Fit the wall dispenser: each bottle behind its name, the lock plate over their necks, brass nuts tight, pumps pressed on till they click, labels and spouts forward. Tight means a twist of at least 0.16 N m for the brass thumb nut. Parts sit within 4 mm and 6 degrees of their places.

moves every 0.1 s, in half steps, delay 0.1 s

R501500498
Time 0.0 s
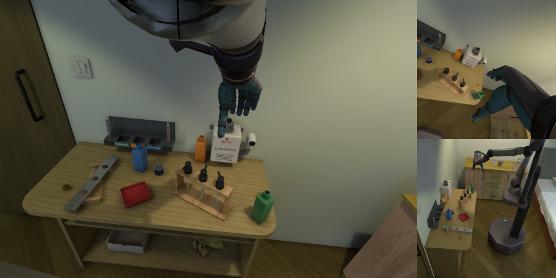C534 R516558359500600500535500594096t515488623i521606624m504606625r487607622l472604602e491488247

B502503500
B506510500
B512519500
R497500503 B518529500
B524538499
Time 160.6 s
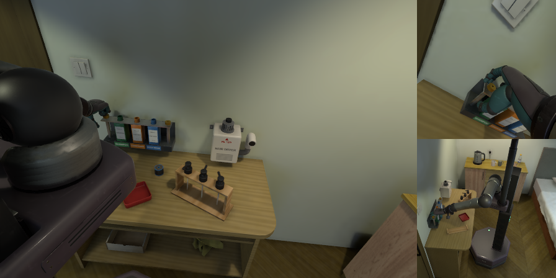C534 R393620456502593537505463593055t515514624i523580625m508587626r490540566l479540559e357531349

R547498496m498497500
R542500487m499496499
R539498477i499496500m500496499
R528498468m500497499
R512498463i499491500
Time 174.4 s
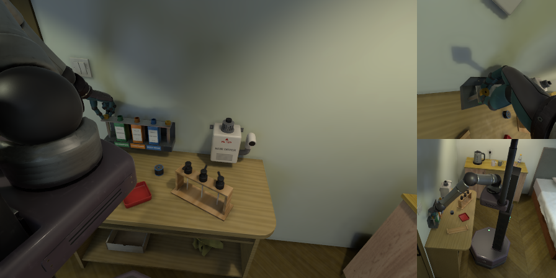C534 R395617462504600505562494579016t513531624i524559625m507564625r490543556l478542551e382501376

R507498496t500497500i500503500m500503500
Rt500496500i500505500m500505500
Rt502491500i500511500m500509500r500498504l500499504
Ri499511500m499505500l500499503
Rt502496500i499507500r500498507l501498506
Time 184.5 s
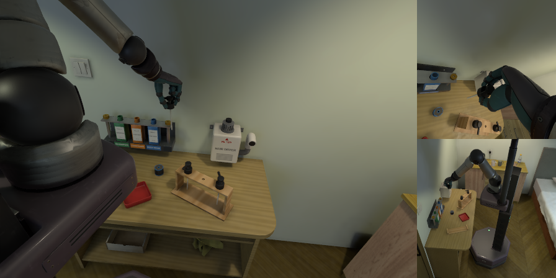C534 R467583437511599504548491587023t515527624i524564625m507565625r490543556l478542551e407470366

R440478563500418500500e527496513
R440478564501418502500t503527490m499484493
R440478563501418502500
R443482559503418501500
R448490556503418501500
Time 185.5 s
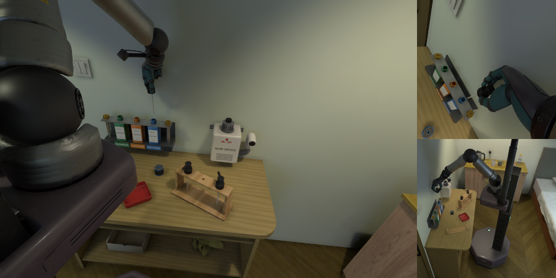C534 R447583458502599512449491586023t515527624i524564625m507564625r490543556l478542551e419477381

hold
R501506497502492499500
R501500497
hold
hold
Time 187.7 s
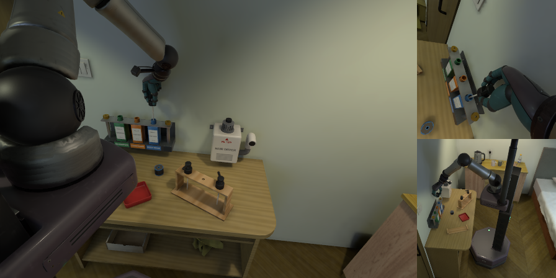C534 R448600458501600507437495577022t516527624i524564625m505564625r490543556l478542551e423489392

R501576496
R501556497
R501532497
hold
Rt500527491i498488496m501485493
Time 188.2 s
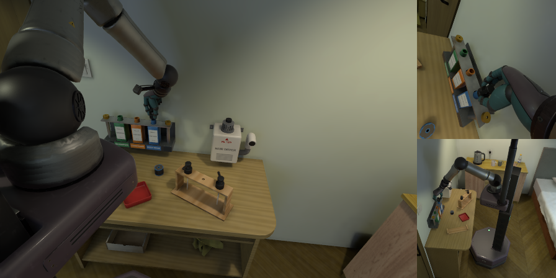C534 R448611458501600508437495577022t516527624i524564625m504564624r490543556l478542551e424495397

hold
hold
R501500497499496503500
R501502497497492503500
R501504497495490506500
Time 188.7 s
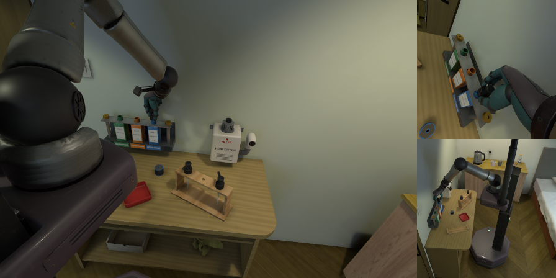C534 R448612458500600507436495576023t516526624i524564625m506564625r490543556l478542551e425496397

R501506497494490506500
R503508497495492504500
R503510497
R501508497
hold
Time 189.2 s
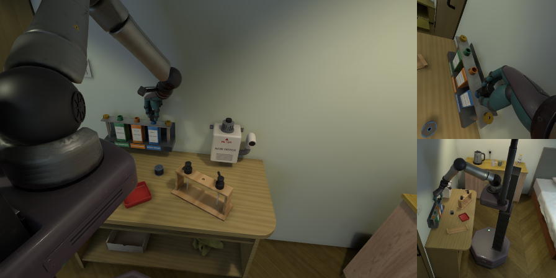C534 R448613458497600504432495573023t516526624i524564625m506564625r490543556l478542551e427498399

hold
hold
R501506497500506500500
R501512497500510500500t500527490
R501522497
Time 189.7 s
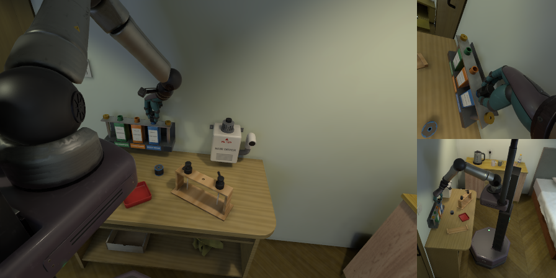C534 R448615458497600504433496574023t515526624i524564625m506564625r490543556l478542551e427499399

R501526497e499522511
R501530497e500526513
R501534497e500528513
R501542497500500500500e505532515
R501548496t503528491i498488497m500487496e505534515
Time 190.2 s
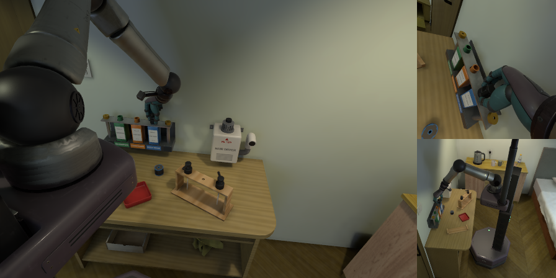C534 R448617458497600505435494576022t515525624i523563624m506562623r490543556l478542551e427501400

R503546495
hold
hold
hold
R503534495498502501500
R503524495498504501500
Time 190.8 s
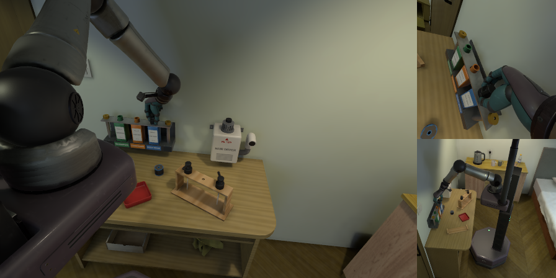C534 R448618458497600505435494576022t515525624i523563625m506563623r490543556l478542551e427502400

R503510495498506501500
R503498495497506499500
R503492495497506499500
R503490495
R503490495
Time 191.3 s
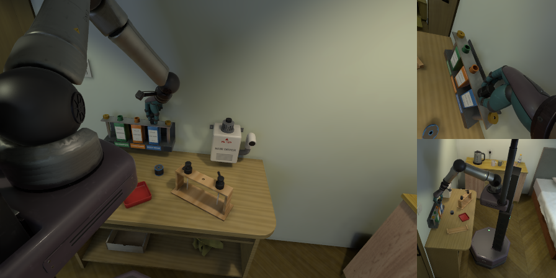C534 R448617458498600504438495578023t515526624i524563625m506563625r490543556l478542551e426500399

hold
hold
hold
R501500497t502521494i499490497m500489496
R501506497t500507499i500497499m500496499
Rt500499500i500501500m500501500
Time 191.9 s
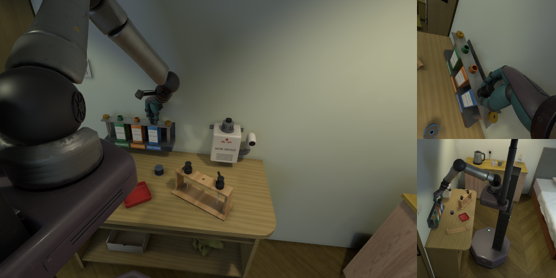C534 R448616458498600504438495579024t515525624i524563625m506564625r490543556l478542551e426499399

Rt500498500i499504500m500503500
Rt500496499i499506500m500505500
Rt500491499i500513500m500512500r500498504l501498502
Rt500493500i500509500r500499503l501497503
Rt500497500m500506500r500498507l500498506
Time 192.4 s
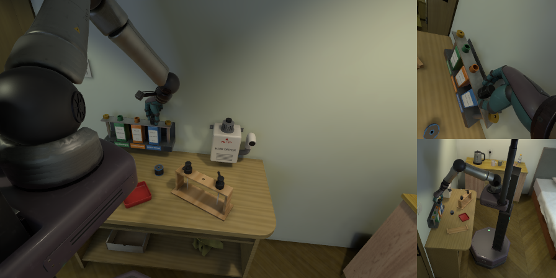C534 R448617458498600504438495579044t515517624i524575625m506575625r490542559l479540553e426500399

Rt500501500r500500504
Rt500502500r500500504
Rr500500502l501500502
Rr500500502
Rl500500502
Rr500499501l500500501
Rr500499501
Rr500499501
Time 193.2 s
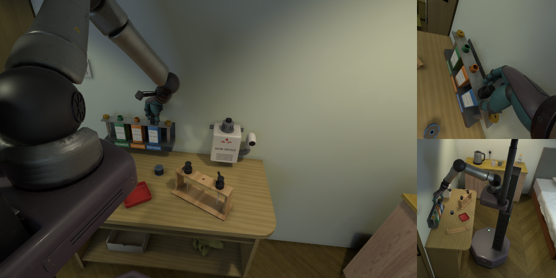C534 R448617458498600504438495579043t515518624i523576625m506576625r490540566l479539559e426500399

hold
R501486497503502501500
R501472497502504499500
R504446492502508499500
R511426482502512499500
R528414462504518499500e490430455
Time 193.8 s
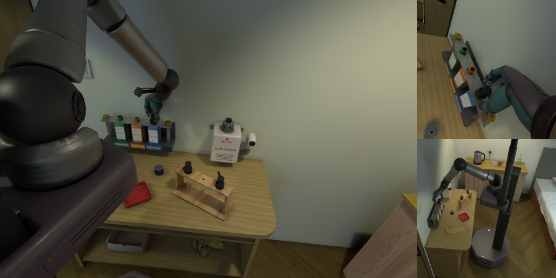C534 R449609457498600505442495581043t515518624i523576625m506576625r490540566l479539559e425494396

R548418437504524499500e497428449
R566444415504526499500e508440458
R578476400504524499500e523460474
R584506392504522499500e534484494
R586524392501520497500
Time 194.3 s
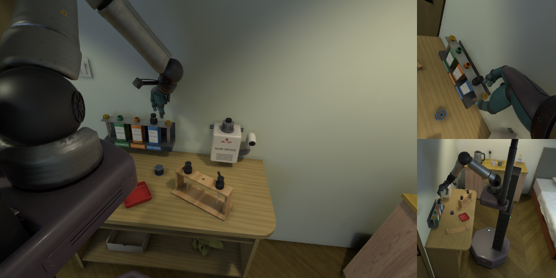C534 R461601442500600508455493589043t515518624i523576625m506576625r490540566l479539559e427484389

R585534390501518497500
R585536390501518497500
R585538388501518497500
R585536390503518497500e568536529
R583540390503518497500e575546531
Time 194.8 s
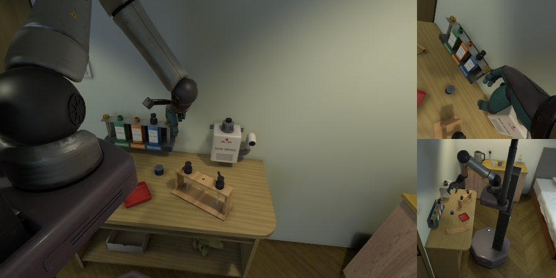C534 R480609418503599510468492594043t515518624i523576625m506576625r490540566l479539559e439487393

R581542396503520497500e581554532
R567554412502518499500e579564532
R551562434502516499500
R529560460502512499500
R514550477501510497500
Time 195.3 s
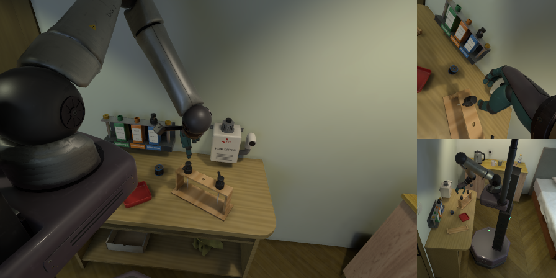C534 R491619405505599511478491597043t515518624i523576625m506576625r490540566l479539559e453500399

R505532490499506498500
hold
R501504497
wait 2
R499508498500502500500
R495520497500504500500
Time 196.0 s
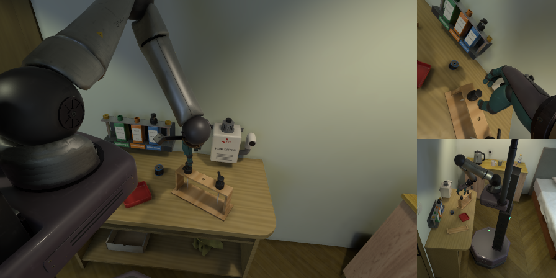C534 R491623403506599510480491598043t515518624i523576625m506576625r490540566l479539559e455503401

R495534497
R495544497500504500500
R497548497
R499546498
R499540498
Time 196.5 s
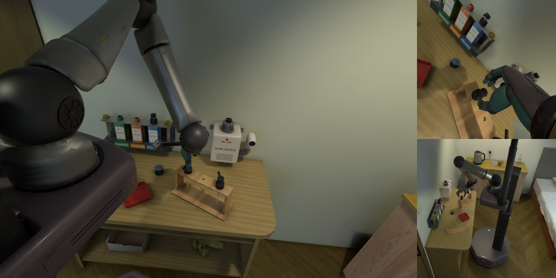C534 R491630403506599510482491598043t515518624i523576625m506576625r490540566l479539559e458510403

R499532498
R499520498e500524508
hold
hold
hold
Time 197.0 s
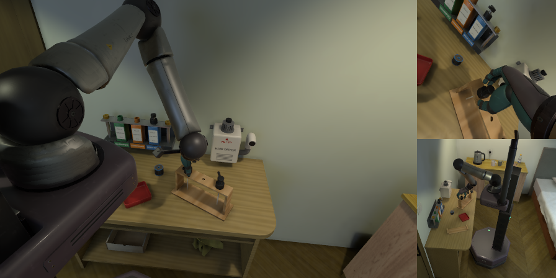C534 R490635403506599510483491598043t515518624i523576625m506576625r490540566l479539559e458515404

hold
Rt500504500i500495500m500495500
hold
Rt500504500i500495500m500495500
Rt500504500i500495500m500495500
Ri500495500m500496500
